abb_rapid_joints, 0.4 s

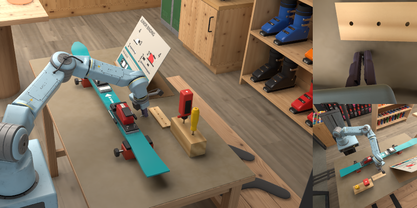R joints 125 -78 116 75 -84 -64 -12, 673 288 14, 26 6 -96, 22 -98 0, 7. Torso joints 569. Base. Camera 38 -1106 1069, 37 75 -55, 91 -41 5
MoveAbsJ [124.5,-78.5,116.2,74.8,-83.7,-64.2,-12.1], vmax, fine, tool0;
g_MoveTo 7.5;
Set_torso [569.4];
Set_base [0.0,0.0,0.0];

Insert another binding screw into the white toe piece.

MoveAbsJ [124.4,-77.9,115.9,75.3,-83.9,-64.6,-12.1], vmax, fine, tool0;
g_MoveTo 0.0;
